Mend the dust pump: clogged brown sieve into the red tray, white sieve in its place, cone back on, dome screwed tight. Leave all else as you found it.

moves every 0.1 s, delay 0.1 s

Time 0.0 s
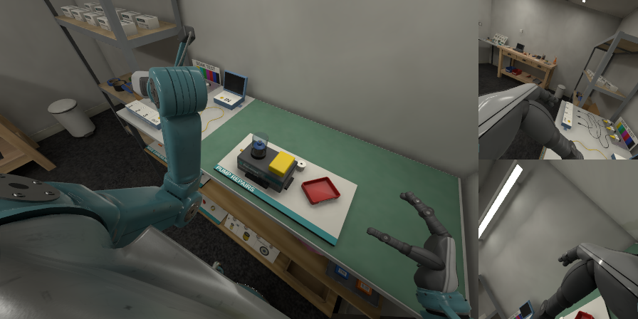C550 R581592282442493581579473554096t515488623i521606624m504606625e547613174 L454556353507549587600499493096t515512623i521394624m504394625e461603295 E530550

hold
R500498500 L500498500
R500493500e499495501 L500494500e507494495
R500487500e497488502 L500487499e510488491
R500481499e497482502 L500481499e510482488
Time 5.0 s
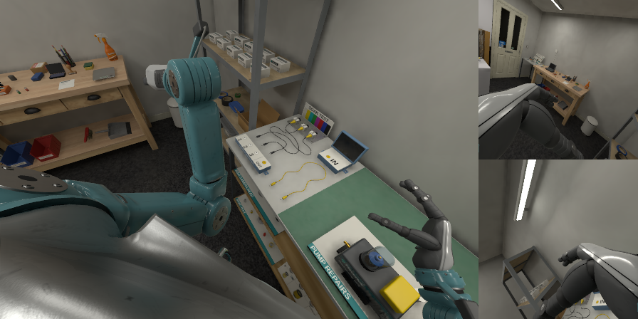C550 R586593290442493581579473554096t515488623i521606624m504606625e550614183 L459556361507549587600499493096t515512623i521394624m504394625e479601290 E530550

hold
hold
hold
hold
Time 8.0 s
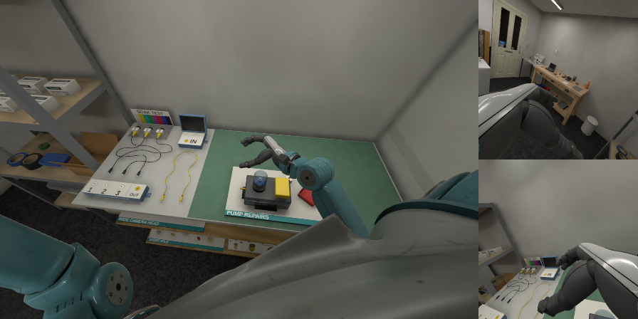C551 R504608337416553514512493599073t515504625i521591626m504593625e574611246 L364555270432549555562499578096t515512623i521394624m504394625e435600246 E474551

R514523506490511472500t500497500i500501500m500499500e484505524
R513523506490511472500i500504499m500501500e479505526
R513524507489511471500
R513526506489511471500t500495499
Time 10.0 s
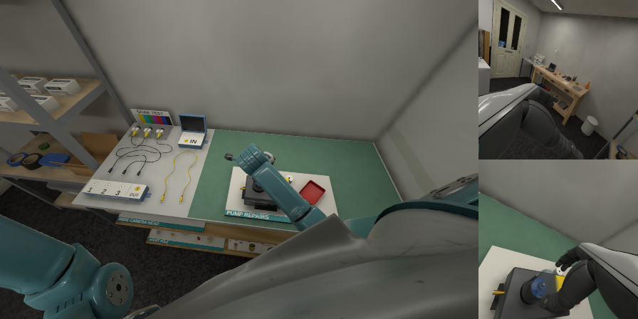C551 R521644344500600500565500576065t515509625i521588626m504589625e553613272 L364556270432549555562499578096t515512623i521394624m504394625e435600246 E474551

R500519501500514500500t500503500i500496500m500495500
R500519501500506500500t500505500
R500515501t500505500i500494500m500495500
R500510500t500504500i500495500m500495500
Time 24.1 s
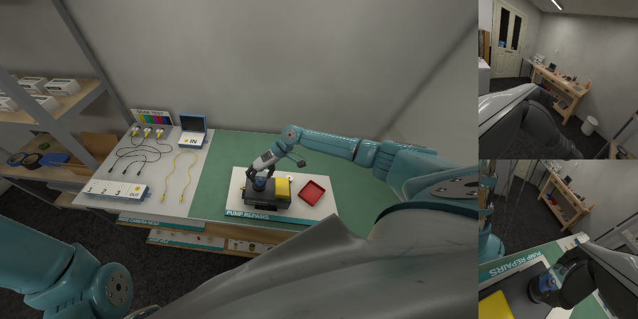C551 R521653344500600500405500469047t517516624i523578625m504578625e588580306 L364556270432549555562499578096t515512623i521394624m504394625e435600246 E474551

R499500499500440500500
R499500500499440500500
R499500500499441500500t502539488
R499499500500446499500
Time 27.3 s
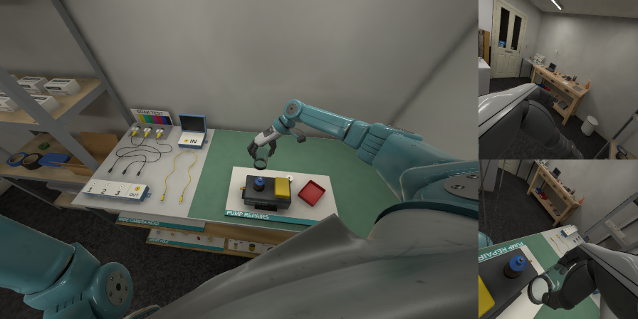C551 R524642365500600499400500495048t515515624i521578625m504579625e584575312 L364555270432549555562499578096t515512623i521394624m504394625e435600246 E474551

R502523514501536500500
R501530514500535500500
R500542511500529500500
R500549508500520500500
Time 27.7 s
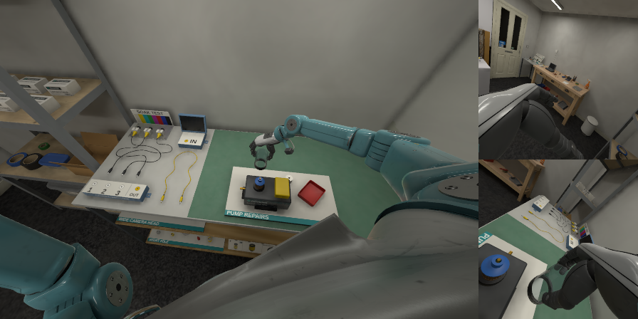C551 R525651371500600499410500545048t515515624i521578625m504579625e586577309 L364556270432549555562499578096t515512623i521394624m504394625e435600246 E474551

R500547503500511500500
R500537501
R500524500
R500514500
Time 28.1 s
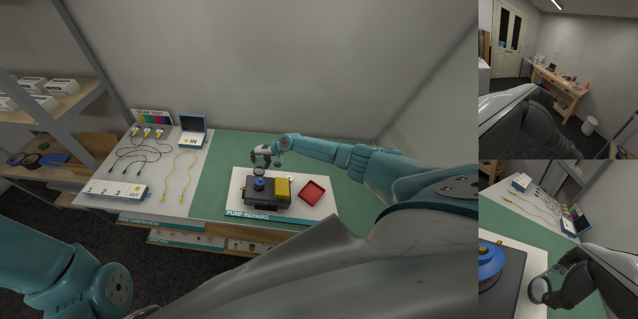C551 R525669373499600499421500561048t515515624i521578625m504579625e578586308 L364556270432549555562499578096t515512623i521394624m504394625e435600246 E474551

R500506500
hold
hold
Rt501517497i499489498m500494499
Rt500506500i500496500m500498500
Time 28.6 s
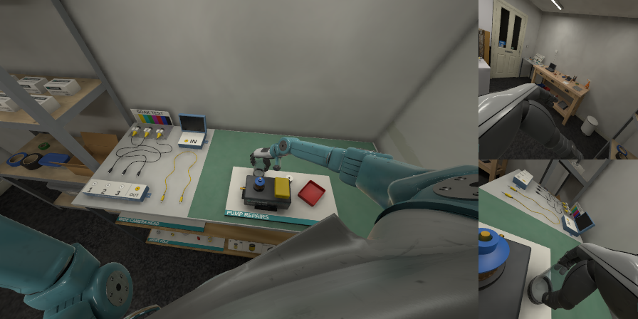C551 R525673373500600499421500561048t515515624i521578625m504579625e575588307 L364556270432549555562499578096t515512623i521394624m504394625e435600246 E474551

Rt500499500i500501500m500501500
Rt500499500i500501500
Rt500499500i500502500m501502500
Rt500498500i500502500m500502500
Rt500495500i500505500m500505500
hold
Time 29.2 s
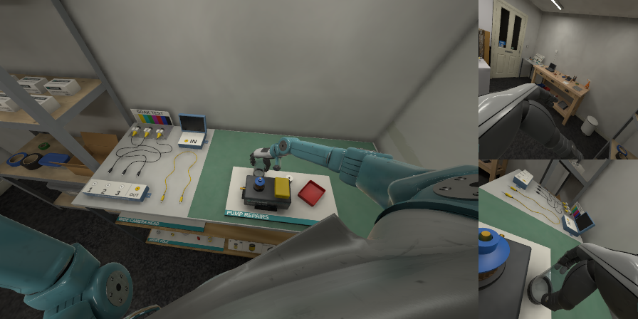C551 R525673373500600499421500561054t515512625i521581625m504581625e575588307 L364556270432549555562499578096t515512623i521394624m504394625e435600246 E474551

Rt500498500i500502500m500502500
hold
R500498500i500501500
R500488500i500501500
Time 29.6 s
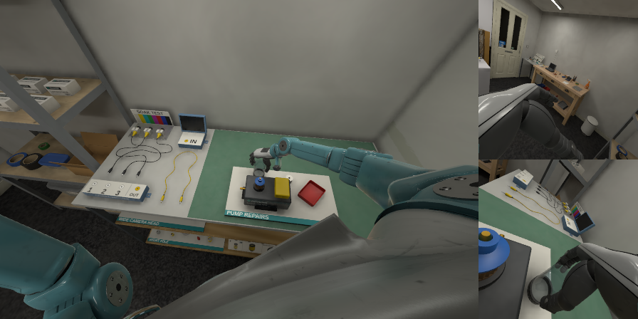C551 R525673373500600499421500561060t515509625i521584625m504585625e575588307 L364556270432549555562499578096t515512623i521394624m504394625e435600246 E474551

R500476499500501500500
R499469490500505500500e530485497
R497468480500511500500e534492488
R496470469500516500500t500506500i500494500m500494500e532504476
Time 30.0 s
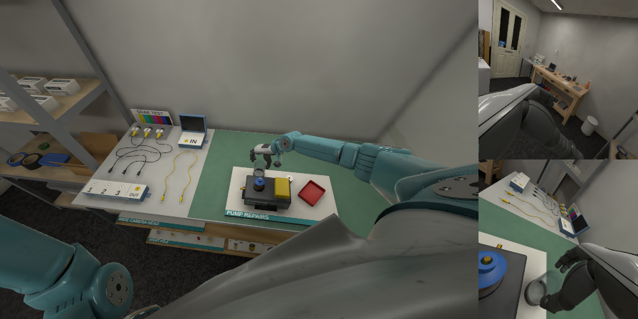C551 R524663370500600500423500564061t515509625i521585625m504584625e582583307 L364556270432549555562499578096t515512623i521394624m504394625e435600246 E474551

R495471462500522500500t500511500i500488500m500488500e526511469
R494473459500525500500t500512500m500488500e520513469
R494475458500526500500t500511500i500489500m500493500
R494481463500523500500t500503500i500494500m500495500
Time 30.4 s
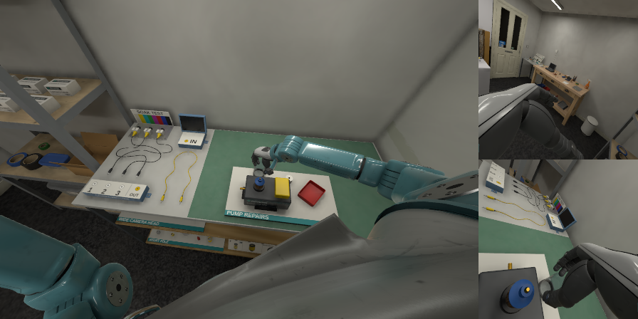C551 R522651355500600500447500585040t515519625i521574626m504573625e593586296 L364556270432549555562499578096t515512623i521394624m504394625e435600246 E474551

R495488471500518500500t500503500
R497497481500512500500i500498500m500498500
R499504491t500506499i500496499m500498499
R499506497t500502500i500499500m500499500
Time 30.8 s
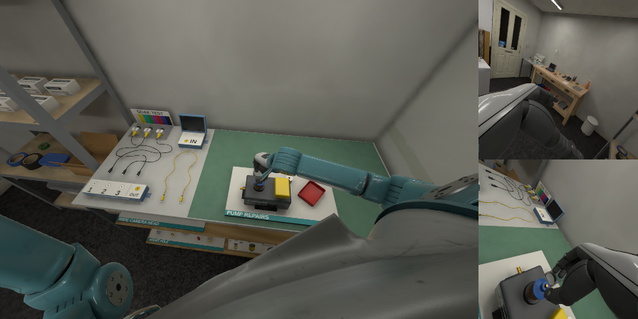C551 R521647344500600500468500595031t515523625i521569626m504570625e594591289 L364556270432549555562499578096t515512623i521394624m504394625e435600246 E474551

Ri500501500
hold
hold
R500509500t500504500i500496500m500497500
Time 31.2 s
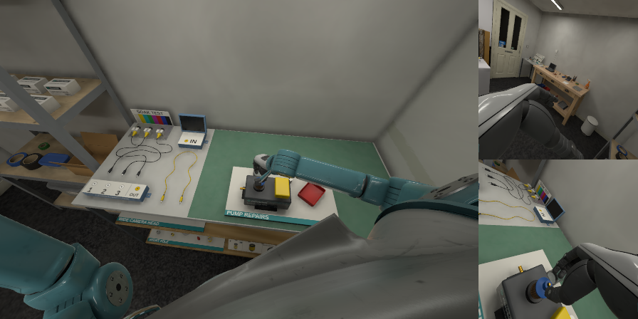C551 R520649344500600500467500595029t515525625i521569625m504569625e594592288 L364556270432549555562499578096t515512623i521394624m504394625e435600246 E474551

R501518500t500506500i500495500m500495500
R500518499i500495500m500495500
R500511499t500505500i500495500m500495500
R500505499t500505500i500495500m500495500
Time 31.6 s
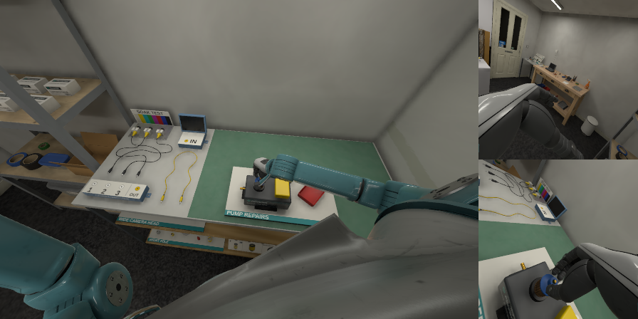C551 R520654344500600500467500595019t515530625i521564625m504564625e593594287 L364556270432549555562499578096t515512623i521394624m504394625e435600246 E474551

Rt500505500i500495500m500495500
Rt500505500i500494500m500495500
Rt500500499i500494500m500499500
Rt500504498i500498499m500499499
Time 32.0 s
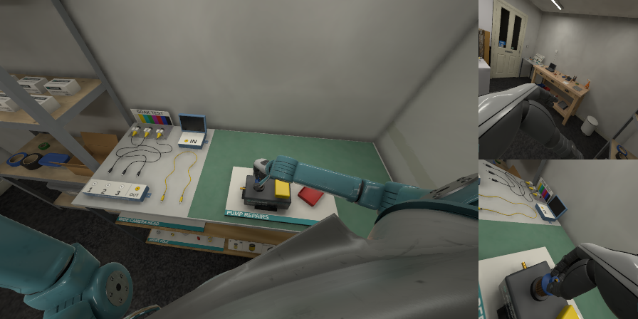C551 R521655344500600500467500595012t515533625i521559626m504560626e593594286 L364556270432549555562499578096t515512623i521394624m504394625e435600246 E474551

Rt501509497i499497498m500498498
hold
R500495500
R500484500i500496498m500497499
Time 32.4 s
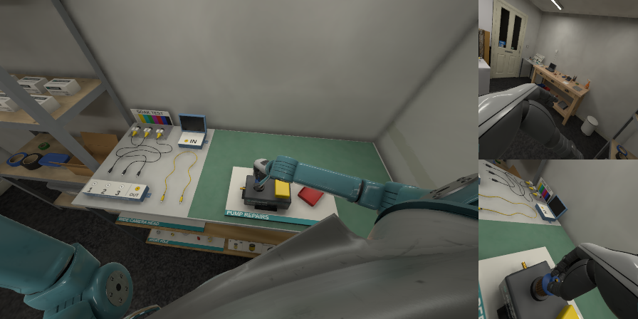C551 R521655344500600500467500595010t515534624i521559625m504560625e593594286 L364556270432549555562499578096t515512623i521394624m504394625e435600246 E474551

R506479500500503500500
R517481499500507500500t500506498
R529491497500512500500
R537503495500515501500
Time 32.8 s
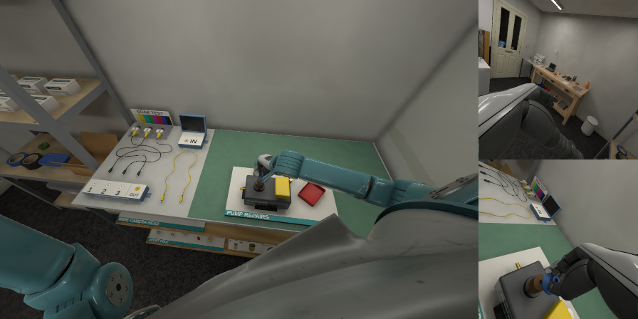C551 R525648343500600500474500596010t515534624i521559625m504560625e596592286 L364556270432549555562499578096t515512623i521394624m504394625e435600246 E474551

R540513495500517501500
R540518495500517500500e516493484
R533519496500513499500
R521519497500508500500
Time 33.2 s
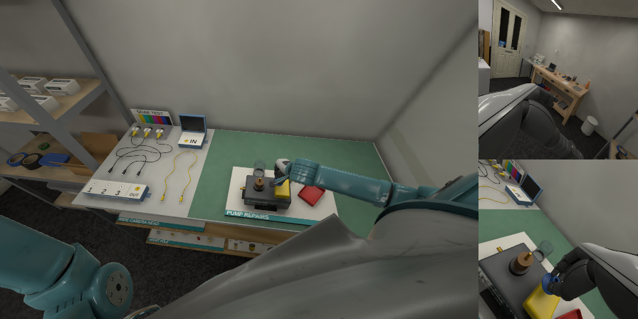C551 R541653341499600500497500600010t515534624i521559625m504560625e603588280 L364556270432549555562499578096t515512623i521394624m504394625e435600246 E474551

R510516499500504500500
R503511500
R500506500
hold
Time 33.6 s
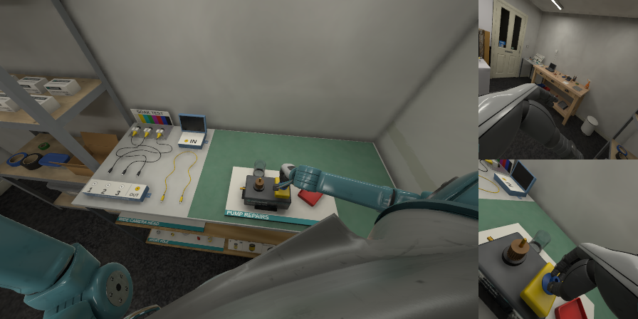C551 R545659341499600500502500600010t515534624i521559625m504560625e604589277 L364556270432549555562499578096t515512623i521394624m504394625e435600246 E474551

hold
hold
Rt500503499i500498499m500498499
Rt499500500i500499500m500499500
Rt500499500i500501500m500501500
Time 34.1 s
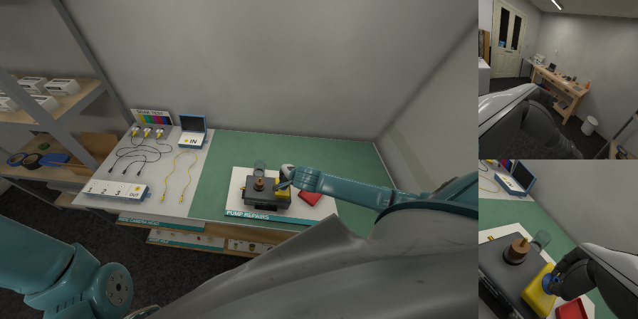C551 R545659340499600500502500600010t515534624i521559625m504560625e604589277 L364556270432549555562499578096t515512623i521394624m504394625e435600246 E474551

Rt500499500i500502500m500502500
Rt500498500i500503500m500503500
Rt500497500i500503500m500504500
Ri500503500
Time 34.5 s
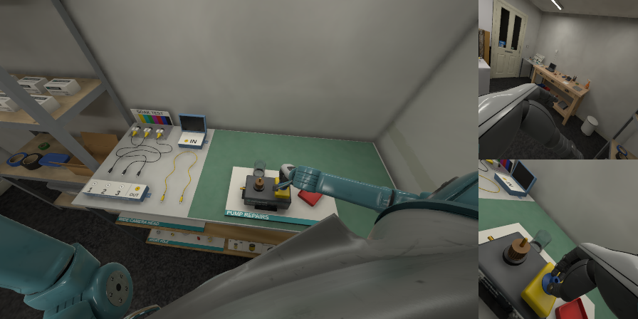C551 R545659340499600500502500600014t515532624i521561625m504562625e604589277 L364556270432549555562499578096t515512623i521394624m504394625e435600246 E474551

Rt500498500
Rt500498500i500502500
hold
R500494500500501500500t500494500i500506501m501505500
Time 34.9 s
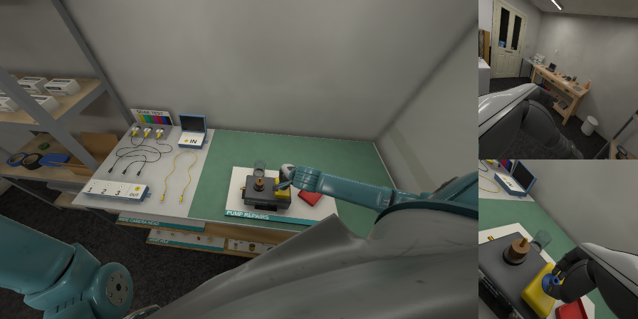C551 R545659341499600500502500600020t515529624i521564625m504565625e604589277 L364556270432549555562499578096t515512623i521394624m504394625e435600246 E474551

R499484500501501501500t500489500i500511501m501511500
R495480500501504503500t500485500i500515500m500515500
R488485500502508508500i500511500m500511500
R483491501502512511500
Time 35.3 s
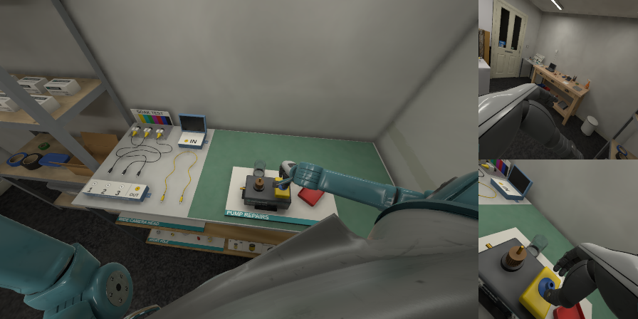C551 R543653341496600501506499600044t515518624i521576625m504577625e605588277 L364556270432549555562499578096t515512623i521394624m504394625e435600246 E474551

R481496500502513512500
R480497501503514512500
R480499500503513512500e484518489
R480500500503513512500e483517490
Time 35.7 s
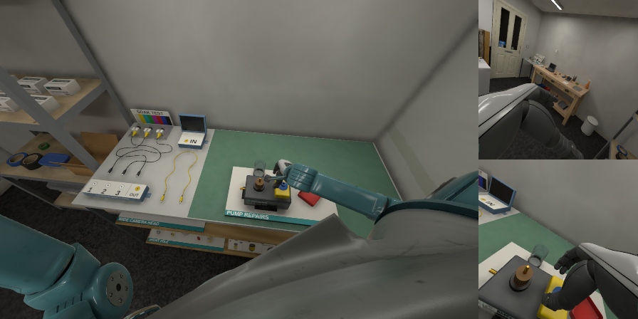C551 R535651341479598507525498597052t515513624i521580625m504580625e600595273 L364556270432549555562499578096t515512623i521394624m504394625e435600246 E474551

R481502501503513511500
R482504501502511510500
R485506501502509508500
R489506501501505505500
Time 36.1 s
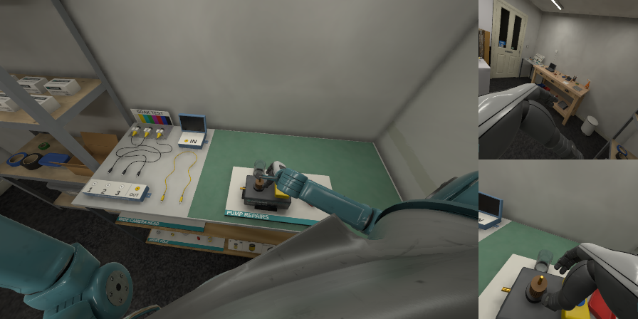C551 R527652342467593515541500591052t515513624i521580625m504580625e593602268 L364556270432549555562499578096t515512623i521394624m504394625e435600246 E474551

R494506501501502502500
R497505501
R499503500500500500500
R500501500
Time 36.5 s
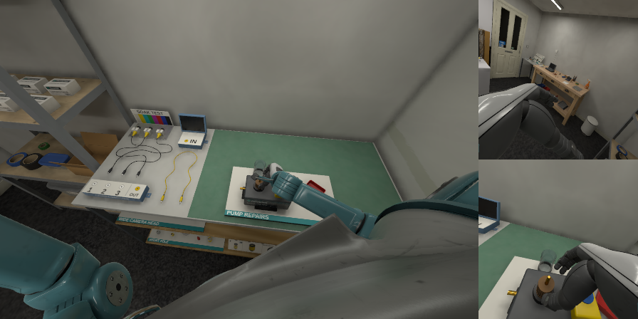C551 R524654342464592517544500590052t515513624i521580625m504580625e589604267 L364556270432549555562499578096t515512623i521394624m504394625e435600246 E474551

hold
hold
hold
R498508502
R495516503t500504500i500497500m500497500
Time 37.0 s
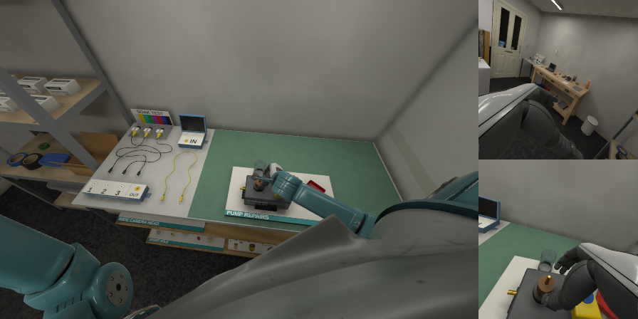C551 R524654342465592517544500590052t515513624i521580625m504580625e588604267 L364556270432549555562499578096t515512623i521394624m504394625e435600246 E474551

R493518503t500506500i500495500m500495500
R494515503i500495500m500495500
R496510502t500505500i500495500m500495500
R498506501t500504500i500495500m500495500
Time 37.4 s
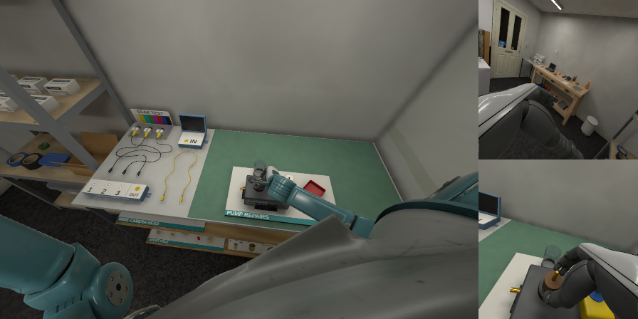C551 R522661344465592517544500590042t515518624i521575626m504576625e585606267 L364556270432549555562499578096t515512623i521394624m504394625e435600246 E474551

R499503501i500495500m500495500
Rt500503500i500495500m500495500
Rt500504500i500495500m500495500
Rt500504500i500494500m500495500
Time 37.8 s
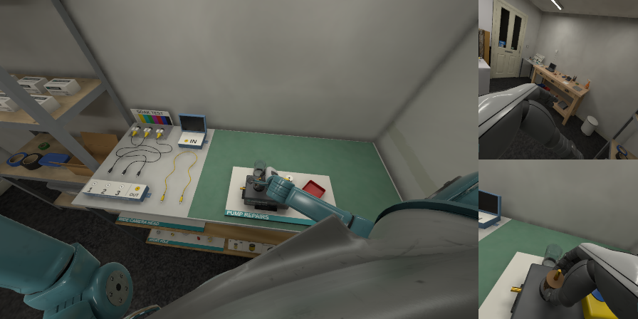C551 R522662344465592517544500590033t515521624i521570626m504570625e583607267 L364556270432549555562499578096t515512623i521394624m504394625e435600246 E474551

Rt500499500i500499500m500495500
Rt500502499i500497499m500499499
Rt501507499i499495499m500499499
R500493499t501511498i499494498
R500481499m500498499e506496504
R500469500i500492498m500496499e509494506
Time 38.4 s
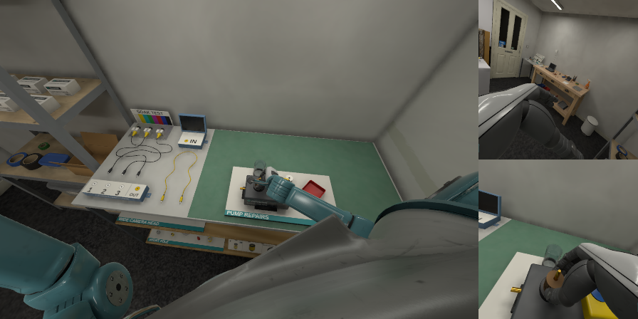C551 R522661344465592517544500590030t515523624i521568626m504568625e584607267 L364556270432549555562499578096t515512623i521394624m504394625e435600246 E474551

R500461500e509494508
R511464500500502500500e513492504
R529477500500506500500t501510498e521488497
R545494500500509500500
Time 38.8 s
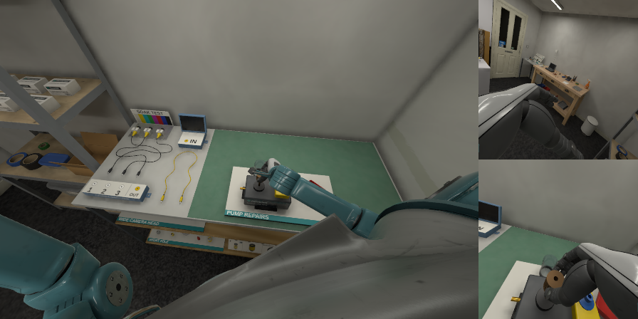C551 R523647344465592518545500589029t515523624i522568625m504567625e588604269 L364556270432549555562499578096t515512623i521394624m504394625e435600246 E474551

R552508500500510500500
R553515500500510500500
R552518500500510500500e522486484
R552520500500510500500e519486486
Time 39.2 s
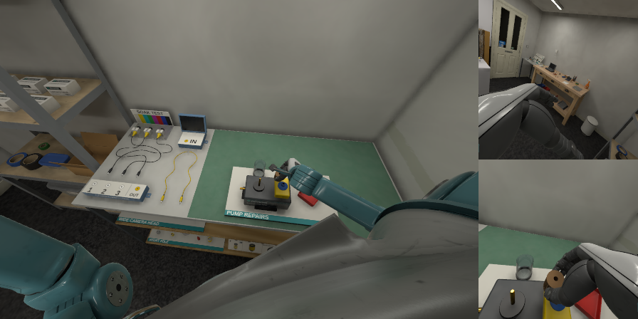C551 R543648344467592522556500583029t515523624i522568625m504567625e598598263 L364556270432549555562499578096t515512623i521394624m504394625e435600246 E474551

R552520500500510500500
R552521500500510499500
R550523499500510499500
R547527499499509500500e503497491
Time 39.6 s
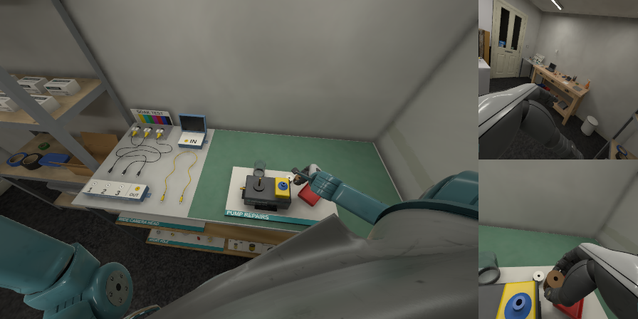C551 R564657344470592526567501574029t515523624i522568625m504567625e605593257 L364556270432549555562499578096t515512623i521394624m504394625e435600246 E474551

R543532500500508500500e499501495
R534532500500507499500
R520529500
R508522500500502500500
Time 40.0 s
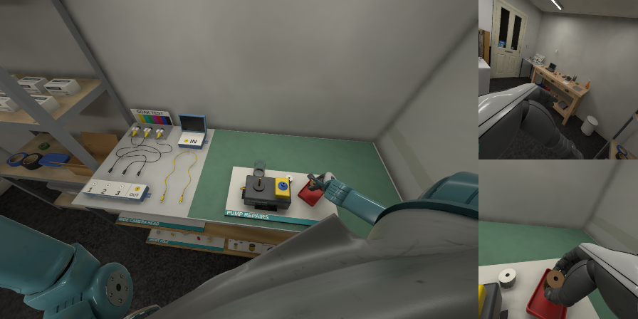C551 R582669344474592529575501566029t515523624i522568625m504567625e605594254 L364556270432549555562499578096t515512623i521394624m504394625e435600246 E474551

R503514500
R501508499
R500503500
hold
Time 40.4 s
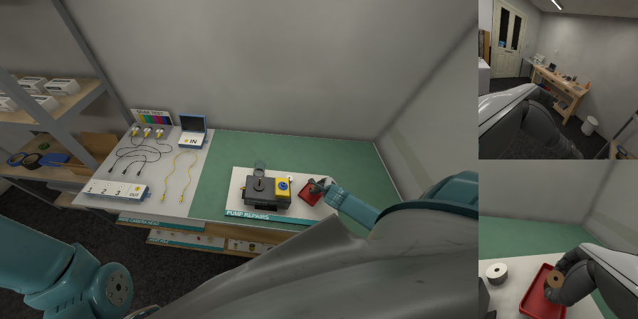C551 R585676344474592530577501564029t515523624i522568625m504567625e602597254 L364556270432549555562499578096t515512623i521394624m504394625e435600246 E474551

hold
hold
R501506502499500499500
R502513504498501498500
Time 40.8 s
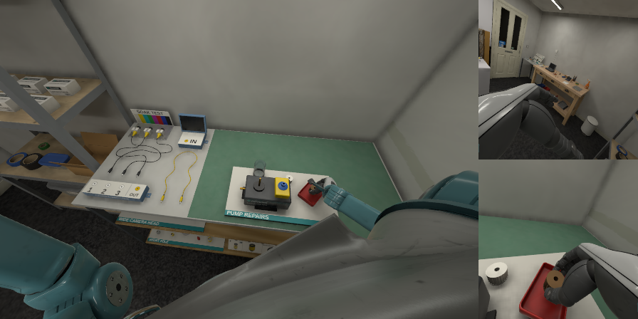C551 R585676344474592530577501564029t515523624i522568625m504567625e601597254 L364556270432549555562499578096t515512623i521394624m504394625e435600246 E474551

R502515504
R500513502499500499500
R500509500
R500506500
